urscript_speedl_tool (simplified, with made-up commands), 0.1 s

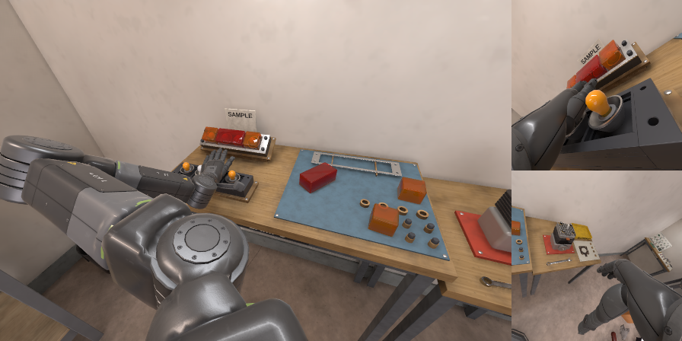R 395 147 3, 0 100 0, 93 0 36, 96, tips 15 -12 123, 21 106 124, 4 106 125, -13 107 122, -28 104 102. L -158 481 602, 1 85 53, -2 53 -85, 29, tips 56 -104 74, 26 -143 97, 4 -153 102, -17 -145 97, -39 -120 89. Base. Head 69 36. Camera 484, -5 60 80, 100 8 0

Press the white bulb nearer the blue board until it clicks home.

right: speedl(in_tool([0.005, 0.001, 0.000, 0.00, 0.00, 0.00]), a=5)
right: rq_move(0)
right: set_thumb([0.000, 0.000, 0.000])
right: set_index([0.000, 0.000, 0.000])
right: set_middle([0.000, 0.000, 0.000])
right: set_ring([0.000, 0.000, 0.000])
right: set_little([0.000, 0.000, 0.000])
left: speedl(in_tool([0.001, -0.047, -0.069, 0.00, 0.00, 0.00]), a=5)
left: rq_move(178)
left: set_thumb([0.000, 0.000, 0.000])
left: set_index([0.000, 0.000, 0.000])
left: set_middle([0.000, 0.000, 0.000])
left: set_ring([0.000, 0.000, 0.000])
left: set_little([0.000, 0.000, 0.000])
set_base([0.000, 0.000, 0.00])
set_head([0.00, 0.00])
